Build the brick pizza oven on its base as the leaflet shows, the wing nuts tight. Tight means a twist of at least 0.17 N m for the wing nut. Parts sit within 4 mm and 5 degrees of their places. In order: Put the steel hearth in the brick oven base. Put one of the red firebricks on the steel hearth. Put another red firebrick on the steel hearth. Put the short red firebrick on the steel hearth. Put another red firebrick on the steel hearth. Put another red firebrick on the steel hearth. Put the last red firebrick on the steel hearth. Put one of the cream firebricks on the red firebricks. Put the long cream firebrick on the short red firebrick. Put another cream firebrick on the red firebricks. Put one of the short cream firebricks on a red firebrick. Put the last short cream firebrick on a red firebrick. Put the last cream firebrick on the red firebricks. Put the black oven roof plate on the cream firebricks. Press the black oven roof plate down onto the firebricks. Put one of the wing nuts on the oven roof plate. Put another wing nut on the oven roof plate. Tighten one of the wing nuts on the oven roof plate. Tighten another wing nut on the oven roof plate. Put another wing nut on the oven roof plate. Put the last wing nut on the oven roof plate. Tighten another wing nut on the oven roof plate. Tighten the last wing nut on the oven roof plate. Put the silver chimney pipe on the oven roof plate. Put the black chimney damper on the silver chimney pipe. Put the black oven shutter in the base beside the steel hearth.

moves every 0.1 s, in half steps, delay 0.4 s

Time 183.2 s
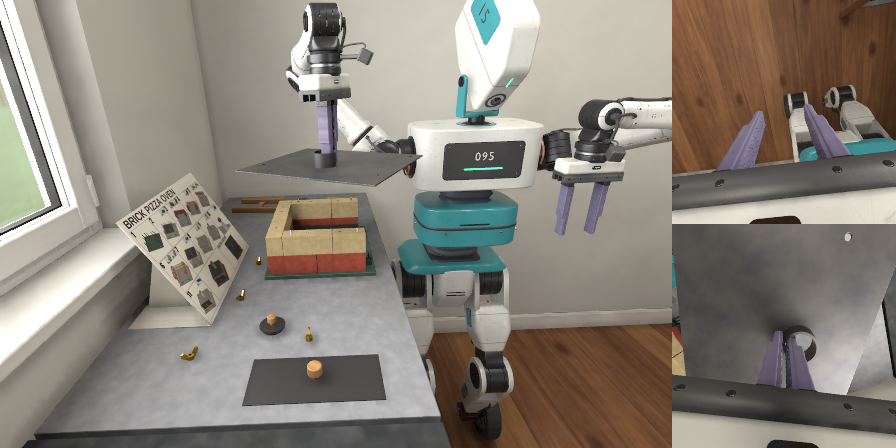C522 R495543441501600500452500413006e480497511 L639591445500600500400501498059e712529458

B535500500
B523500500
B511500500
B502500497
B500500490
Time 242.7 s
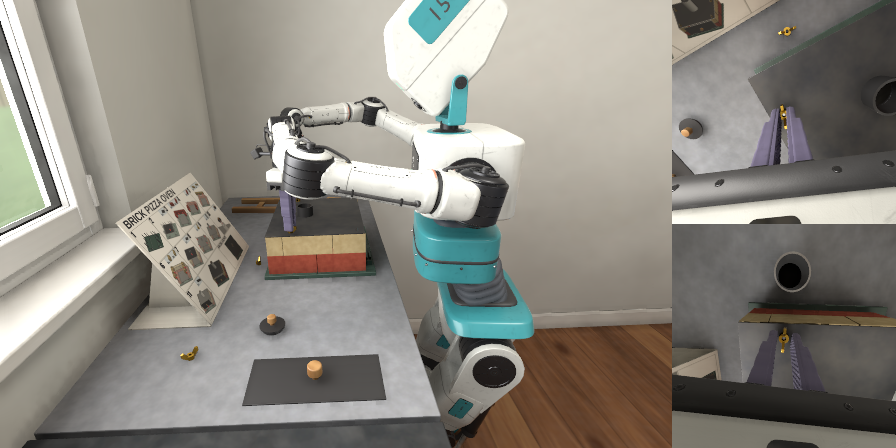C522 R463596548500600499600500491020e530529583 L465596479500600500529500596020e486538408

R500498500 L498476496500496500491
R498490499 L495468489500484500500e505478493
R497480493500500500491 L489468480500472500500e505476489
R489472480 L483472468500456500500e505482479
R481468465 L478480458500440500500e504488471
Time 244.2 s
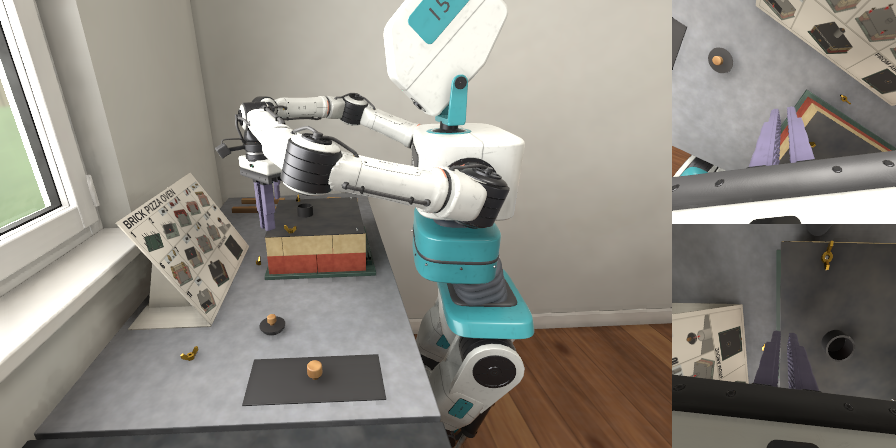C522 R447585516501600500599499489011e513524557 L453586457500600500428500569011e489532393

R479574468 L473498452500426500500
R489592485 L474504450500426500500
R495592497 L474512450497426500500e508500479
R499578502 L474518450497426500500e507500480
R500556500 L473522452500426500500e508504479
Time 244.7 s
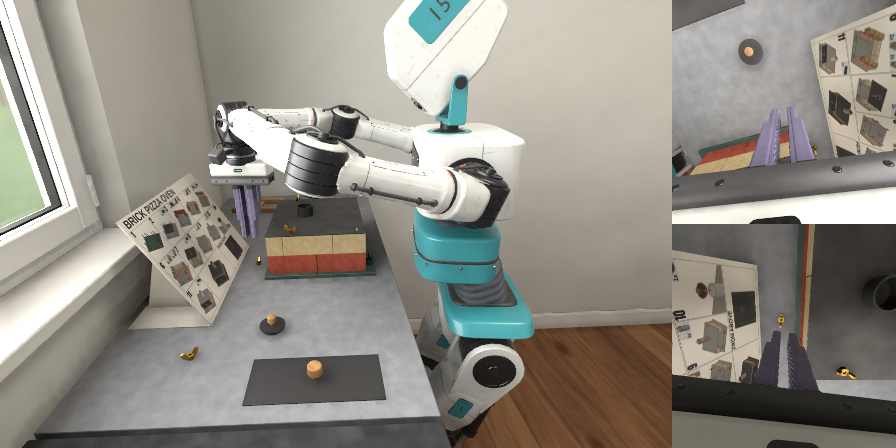C522 R437593496501600500599499488011e504531530 L446585443500600501400500505011e491531386

R500534500 L473530449500428500500
R500516500 L473532449500428500500
L474532450500426500500
L474534450499426502500
L474534450499426502500
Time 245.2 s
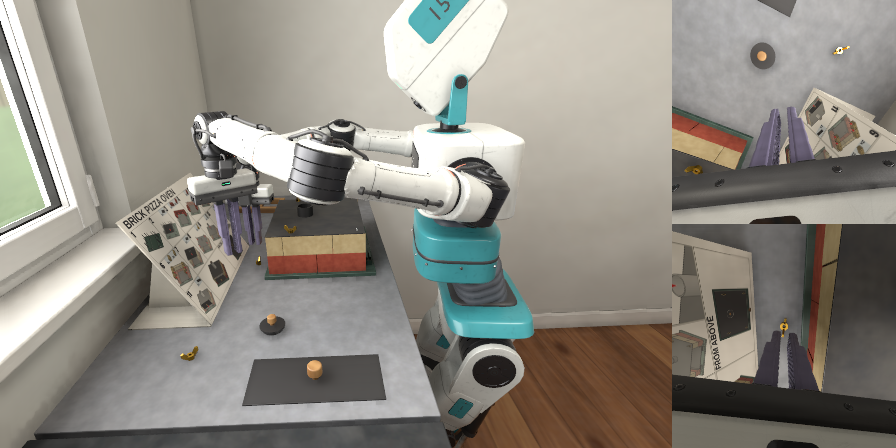C522 R436613495500600500599500488011e501541531 L439589429500600500421500439011e493532379

L474532450500426500500e504510488
L473532449500426500500e504508491
L471532450500428500500e502512494
L474534450500428500500e498514496
L474534450499428502500
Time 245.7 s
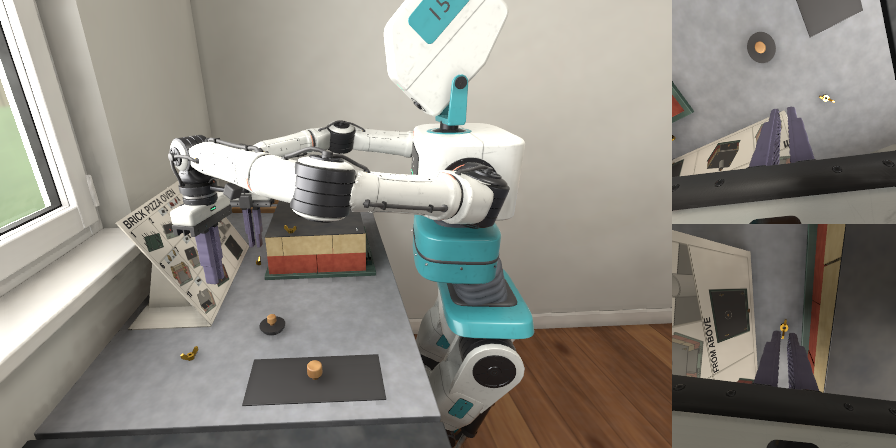C522 R436614495500600500599500488011e501542531 L431599415500600500480500402011e494537374

L475534453499430502500
L477534459499440502500
L483530468499452502500
L489524480500470500500
L494518488500484500500
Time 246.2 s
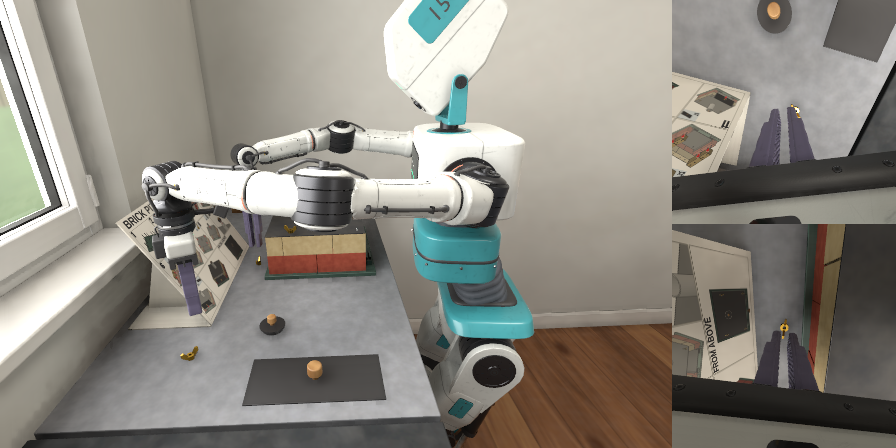C522 R436614495500600500599500488011e501542531 L424608401500600500548500412011e494540373

hold
L498502499499498502500
hold
hold
R499510502 L502510501
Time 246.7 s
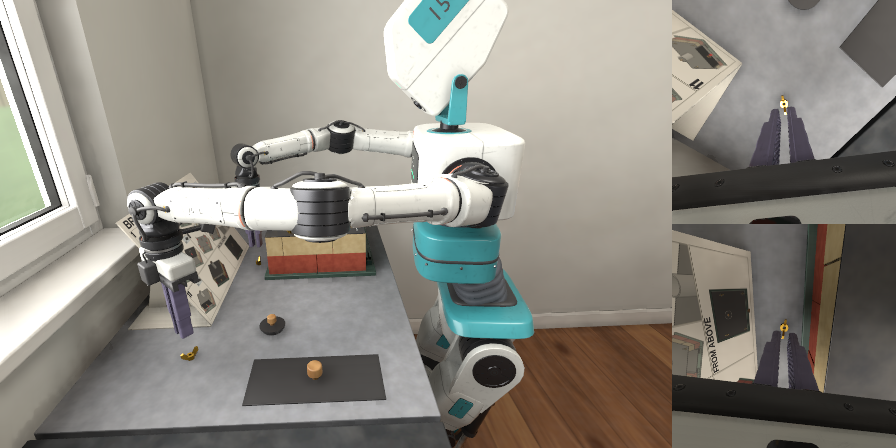C522 R436614495500600500599500488011e501542531 L421615395501600500574500433011e493544374

R499522502 L502522501
R500538500500502500500 L502538501
R500546500 L502546501
R500546500 L500546500501498498500e500516503
R500538500 L500538500e497514505
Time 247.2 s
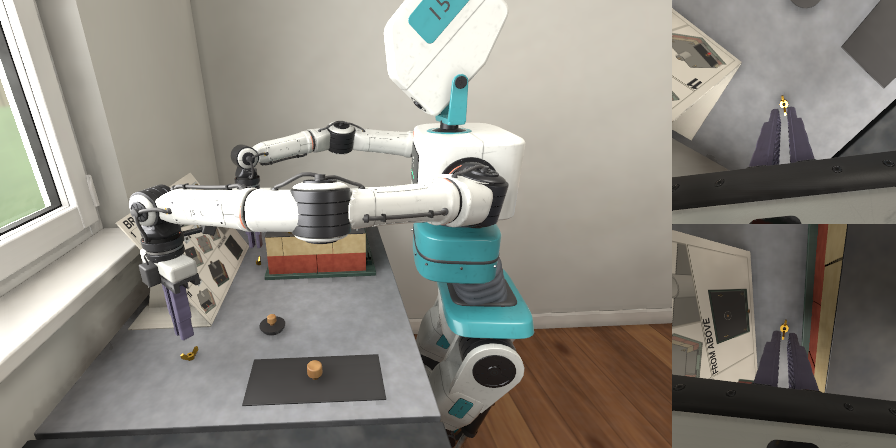C522 R436616495500600500599500488011e501543531 L421616395500600500574500433011e493545373

R500526500 L499526502e500508503
R500514500 L500514500
R500506500 L500506500
hold
hold
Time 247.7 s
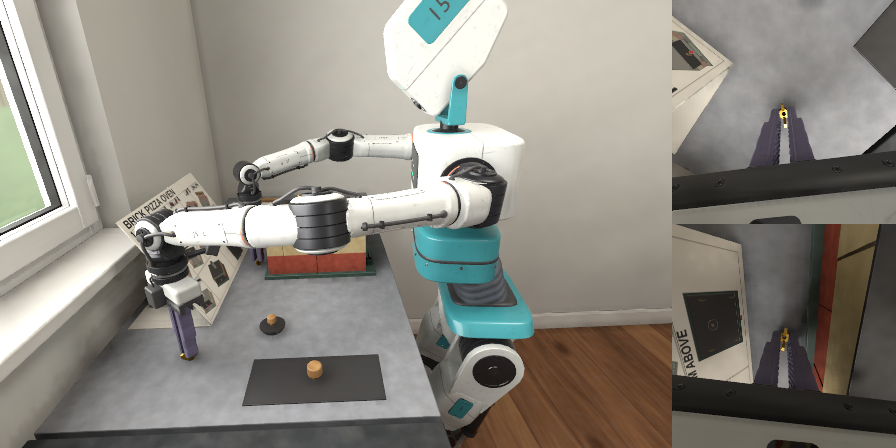C522 R436627495500600500599500487011e501548531 L421627395501600500575500434011e492549374

R500502500500500500489 L500502500500500500489
hold
hold
hold
hold
hold
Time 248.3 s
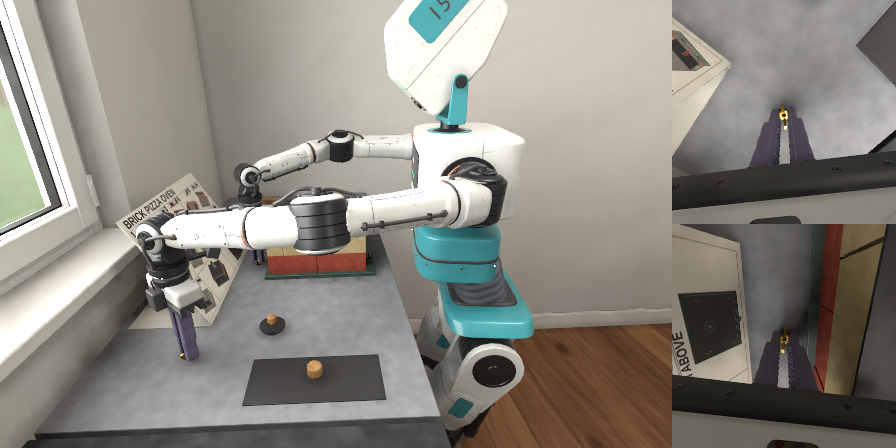C522 R436628495500600500599500488009e501549531 L421628395500600500575500434011e492550374

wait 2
R500492503500498500500 L505492503500502500500
R501480506500492500500 L512482511500504500500
R502464511500478500500 L526466526500506500500
R502452518500464500500 L543456543500510500500
R502444526500448500500 L563452559500516500500
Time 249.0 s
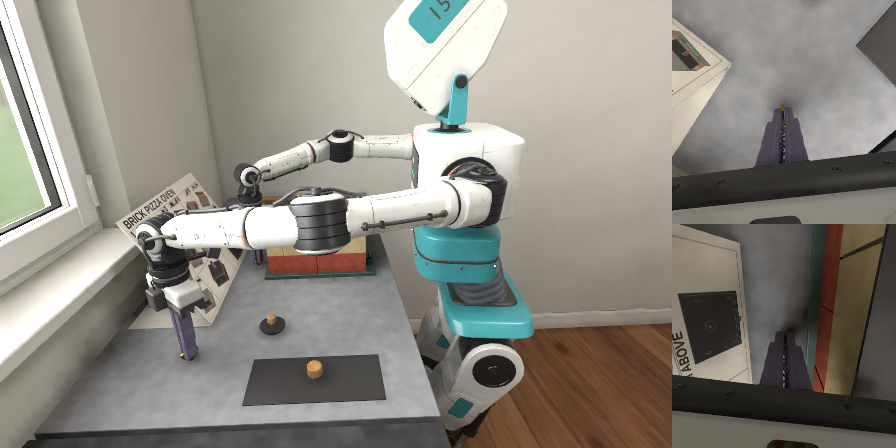C522 R436628495500600500599500488003e501549531 L421628395500600500575500434003e492550374

R501438533500436500500 L577454571501520498500
R503440537500430500500 L584456579501522498500e517468483
R502442538501428498500 L587456581501522498500
R502442538501426498500 L587458581500522497500
R502442536500426500500 L587458581501522496500
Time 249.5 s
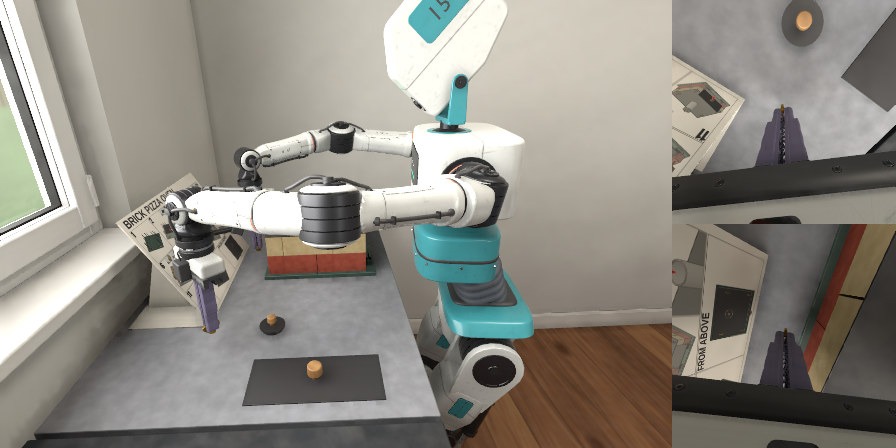C522 R436616500500600500598500521003e502543536 L433618407499600500567500426003e496544368

R502442538500426500500 L588458584502522497500
R503442537500426500500 L588458584501522498500e493466527
R502442538500426500500 L589458582500522497500
R502442538500426500500 L589458582500522497500
R502442538500426500500 L586458583501522498500
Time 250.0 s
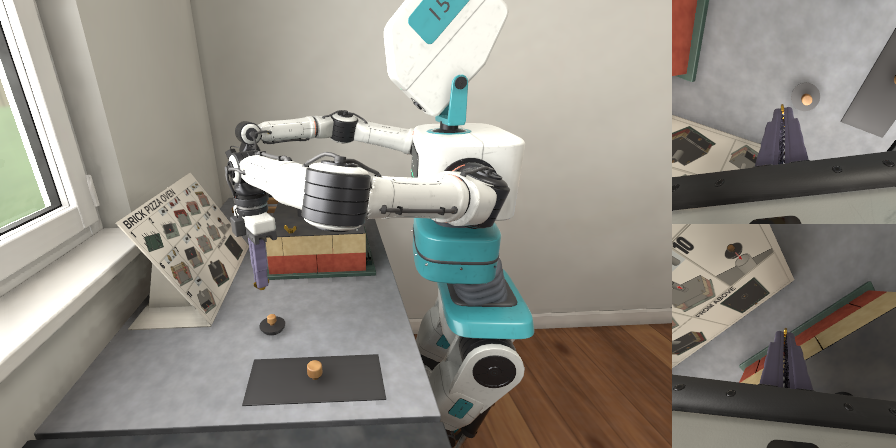C522 R437600510500600500561500579003e504536543 L456606429500600500550500414003e498537366

R503444537500426500500 L586458583501524498500
R511450537500426500500 L589456582501524498500
R522458535501426498500 L587458581501522498500e494458571
R539470532500426500500 L586460583501522498500
R554482531500426500500e537482573 L584462579501520498500
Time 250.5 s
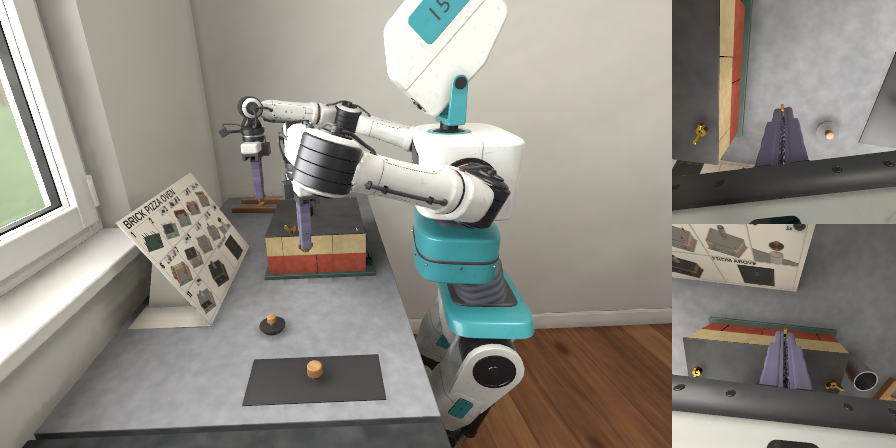C522 R437583521500600499495501600003e507530547 L480594451499600500531500405003e496528376

R570494530500426500500 L572472568501518498500
R582502526500426497500 L557482555501514498500
R583506524500428497500 L538494537501510498500
R585506526500428497500 L521502519
R585506526500426497500
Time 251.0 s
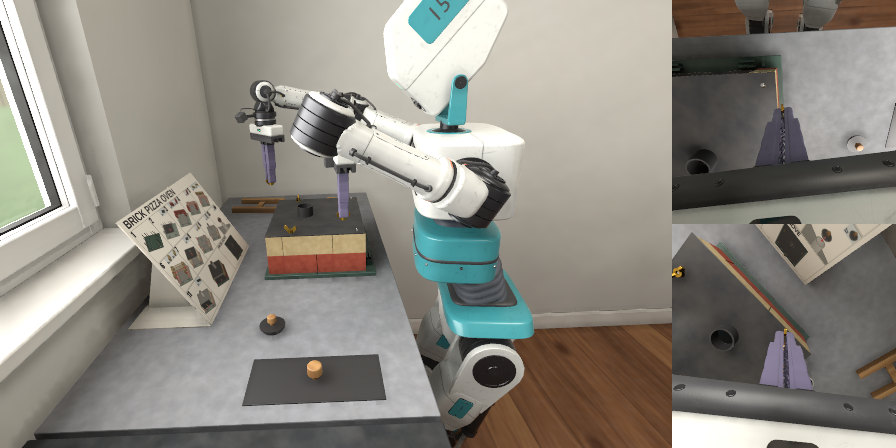C522 R447575530499600500431499572003e513525558 L504583473500600500511500401003e494517397

R585506526500426497500 L502502501500502500500
R585508526500426497500
R585508526500426497500e557514548 L499500502
R585506526500426497500
R585506526501428498500
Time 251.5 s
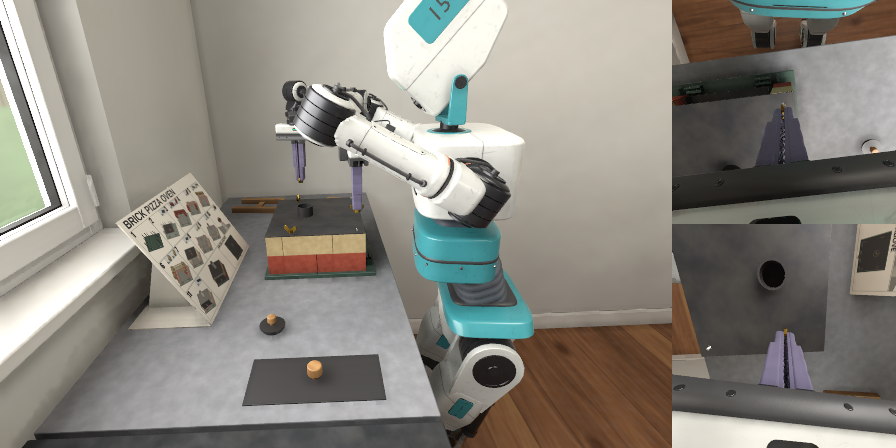C522 R470576537499600500400499510003e527527580 L511582480500600500504500400003e494515407

R585508526501428498500
R582510523501430496500
R569512520501440496500
R554514516500452497500
R535516513500468497500
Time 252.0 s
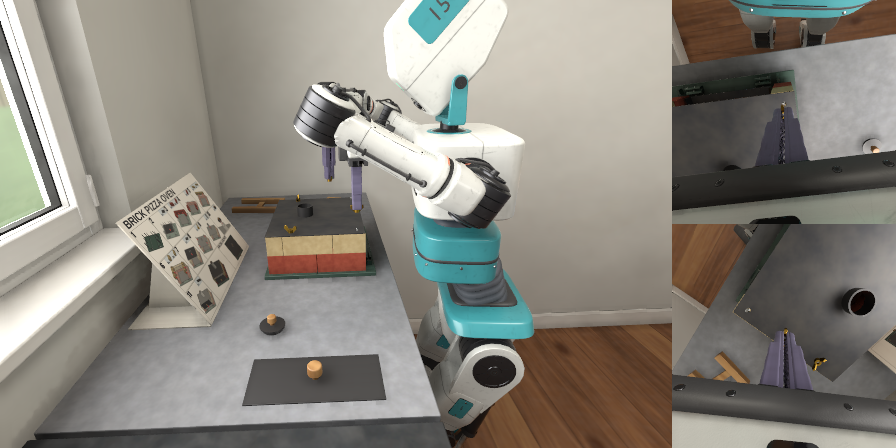C522 R494578545498600500418499443003e544533594 L511582480500600500504500400003e494515407

R520514507500484497500
R509508501501494498500
hold
hold
hold
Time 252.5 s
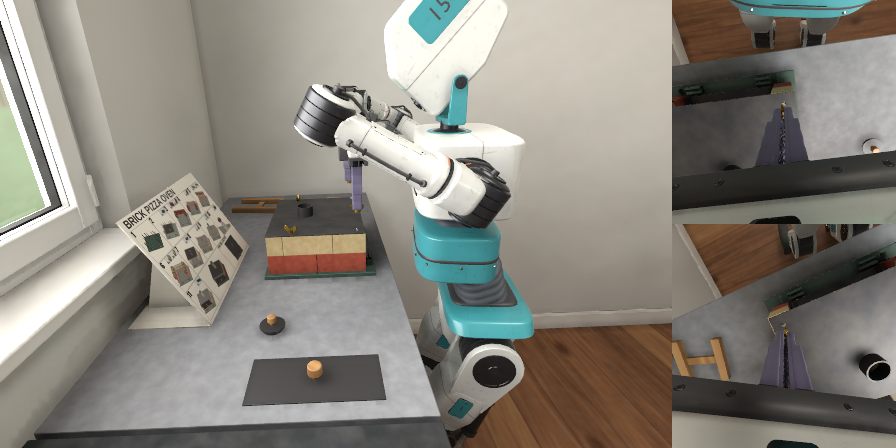C522 R509582549500600500451500413003e557539601 L511582480500600500504500400003e494515407

R498510499499494502500 L500510500500498500500
R498522499499486502500 L500524500
R499536502500482500500 L500536500500496500500
R499544502500482500500 L500544500
R500540500500486500500 L500538500502498501500
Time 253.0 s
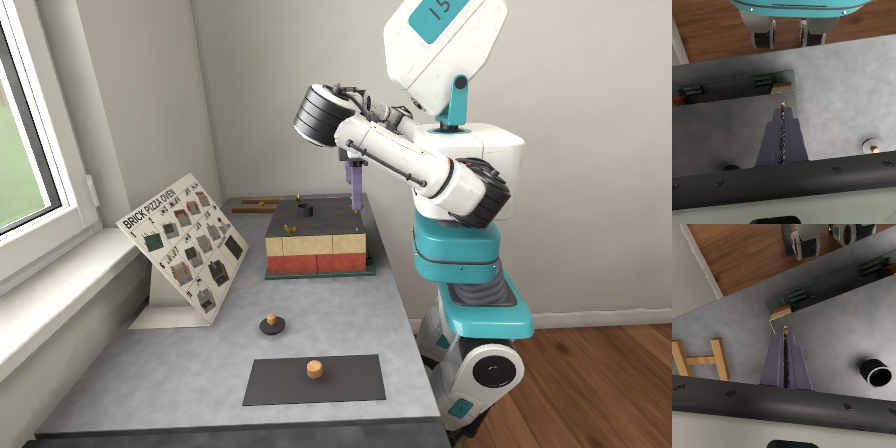C522 R509582549500600500453500412003e558540601 L511583480500600500504500400003e494515407

R500528500 L500528500
R502518501 L500518500
R500512500 L500512500
R500508500e506496502 L500508500
R500506500
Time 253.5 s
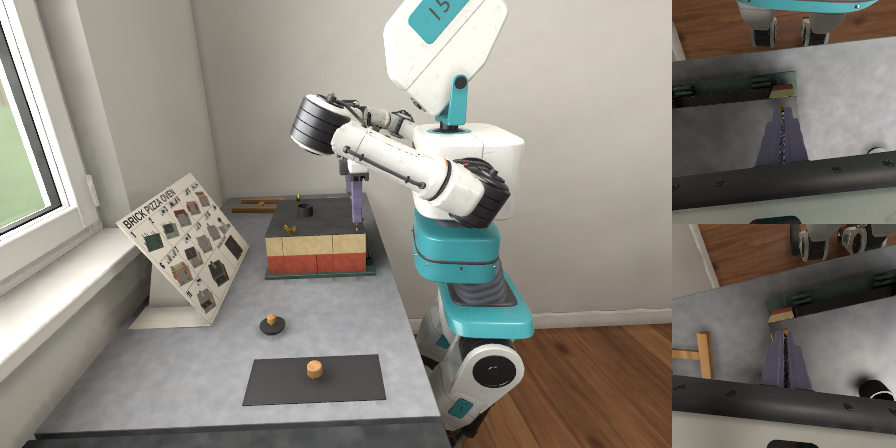C522 R509592549500600500467500406003e559544602 L511592480500600500507500400003e492519408

hold
hold
R500502500500548500500 L500502500500548500500e496510499
R500502500500596500500 L500502500500596500500
R500502500500612500500 L500502500500612500500
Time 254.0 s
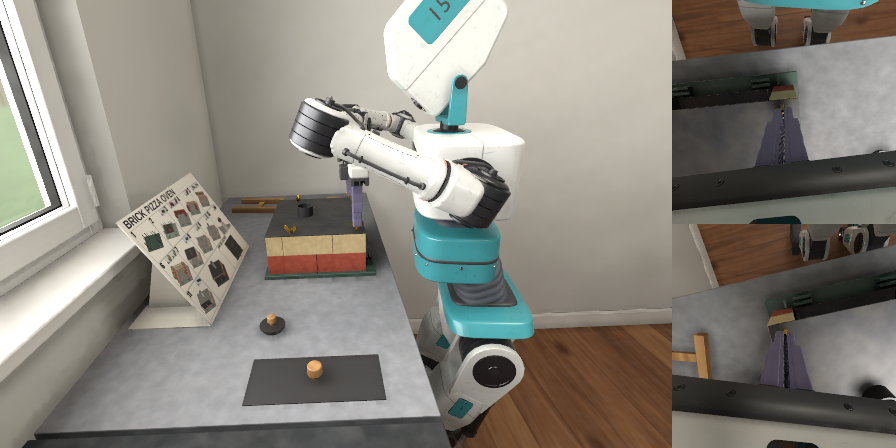C522 R509595550500600500466500406003e560544602 L511595481500600500507500400003e492520408

R500502500500612500500 L500502500498612499500
R500502500500614500500e504494501 L500502500498614499500e489528505
R500502500500614500500 L500502500500614500500
R500502500500614500500 L500502500500614500500
R498502499500612500500 L500502500500614500500
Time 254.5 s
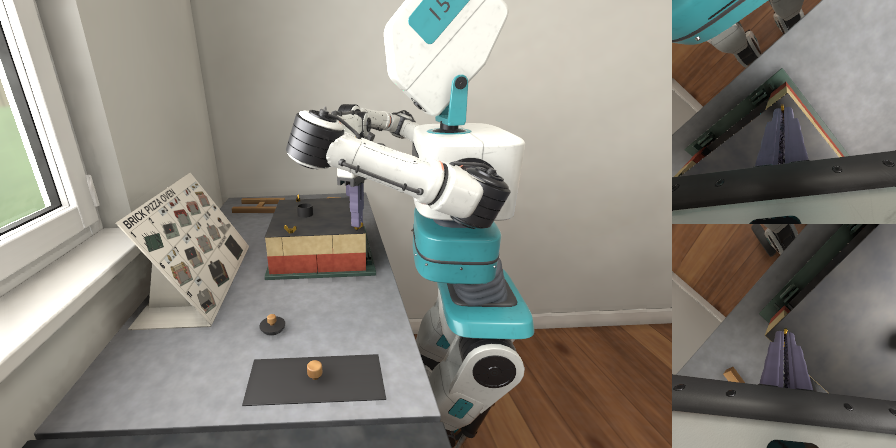C522 R509595550500600500415500447003e560544602 L511595481500600500443500418003e490525408

R498502499500612500500 L500502500500614500500e494524505
R498502499502614501500 L500502500500614500500
R498502499502614501500e503490500 L500502500498614499500
R498502499500612500500 L500502500500614500500
R498502499500612500500 L500502500500614500500e497518508
